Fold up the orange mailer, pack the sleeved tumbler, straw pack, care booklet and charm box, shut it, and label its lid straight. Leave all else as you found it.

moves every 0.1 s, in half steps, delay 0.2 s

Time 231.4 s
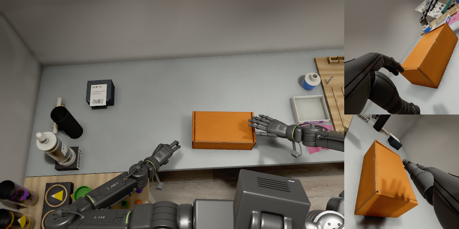C565 R579797366476596514417472548025t547587563i523621581m504629585r485622582l466603571e648712311 L479794347526590535443544431063t513497605i520424605m505421605r492466556l482467550e405732272

R581540544500474498500e480538524 L388486572508464510500t500490500i500505500m500512500
R563530532e486534517 L386486572508464510500t500497500i500505500m500505500
Re492526509 L386486572510464510500t500497500i500504500m500505500
R517506506500496500500 L386488574510462510500t500499500i500502500m500501500
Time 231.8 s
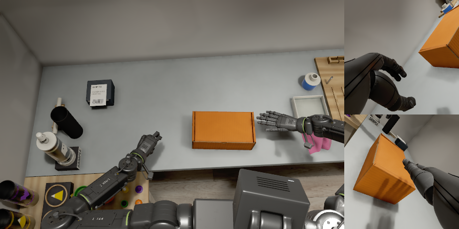C565 R591804374474596510411472536025t547587563i523621581m504629585r485622582l466603571e644714316 L462793359515590542454544423037t513485605i520435605m505436605r492466556l482467550e404729270

L386488574510462512500t500493499i500503500m500504500r500500498l500500499
L386486574508462512500t500499500i500501500m501500500r500501500l500499500
L386486574508462512500t500495499i500503499m500503499r500500499
L386486574508464510500t500502500i500499500m500500501r500500501l500500501
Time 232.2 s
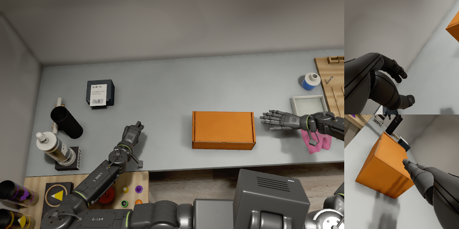C565 R594805375474596509410472533025t547587563i523621581m504629585r485622582l466603571e644717317 L444791370502588548467545417030t513481604i520439605m505439605r492466555l482467550e404729271

L386486574508464510500i500499500m500500501
L386486574510464510500m500499500
L388486574510462510500t500501500
L390488575508462510500
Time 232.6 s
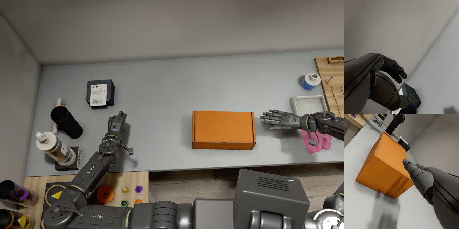C565 R594805376474596509410472534025t547587563i523621581m504629585r485622582l466603571e644717317 L426789382488586550480547414030t513482604i520439605m505439606r492466555l482467551e404730275

L390488577508464512500
R500500498 L390488577508464512500
L394488574508466512500
L421490555507472508500
